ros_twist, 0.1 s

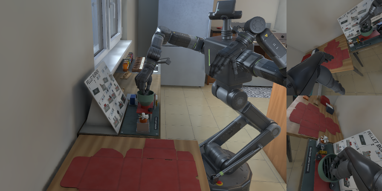R 578 111 144, -2 0 -100, 78 63 -1, 2, tips 15 35 124, 16 58 126, 7 45 62, -10 43 56, -22 41 51. L 328 429 333, 0 0 -100, -100 0 0, 96, tips 15 12 123, 21 -106 124, 4 -106 125, -13 -107 122, -28 -104 102. Base. Camera 962 1341 630, -27 -89 -36, -96 28 2

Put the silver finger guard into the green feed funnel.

right_twist: {linear: {x: 0.002, y: 0.002, z: -0.023}, angular: {x: 0.00, y: 0.00, z: 0.00}}
right_gripper: {position: 0.000}
right_thumb: {thumb_x: 0.000, thumb_y: 0.000, thumb_z: 0.000}
right_index: {index_x: 0.000, index_y: 0.000, index_z: 0.000}
right_middle: {middle_x: 0.000, middle_y: 0.000, middle_z: 0.000}
right_ring: {ring_x: 0.000, ring_y: 0.000, ring_z: 0.000}
right_little: {little_x: 0.000, little_y: 0.000, little_z: 0.000}
left_twist: {linear: {x: 0.000, y: 0.000, z: 0.000}, angular: {x: 0.00, y: 0.00, z: 0.00}}
left_gripper: {position: 0.096}
left_thumb: {thumb_x: 0.000, thumb_y: 0.000, thumb_z: 0.000}
left_index: {index_x: 0.000, index_y: 0.000, index_z: 0.000}
left_middle: {middle_x: 0.000, middle_y: 0.000, middle_z: 0.000}
left_ring: {ring_x: 0.000, ring_y: 0.000, ring_z: 0.000}
left_little: {little_x: 0.000, little_y: 0.000, little_z: 0.000}
cmd_vel: {linear: {x: 0.000, y: 0.000}, angular: {z: 0.00}}
